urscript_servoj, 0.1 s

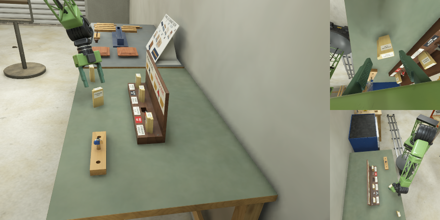R joints -15 46 94 -27 54 136, 867 125 107, -8 -41 -91, 98 -21 0, 72. Torso joints 688. Camera 136 -706 601, 74 45 -49, 55 -83 7
servoj([-0.2643, 0.8057, 1.6487, -0.4772, 0.9483, 2.3804])
rq_move(78)
set_torso([0.688])

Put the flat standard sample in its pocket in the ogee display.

servoj([-0.2542, 0.8205, 1.6639, -0.4918, 0.9232, 2.3900])
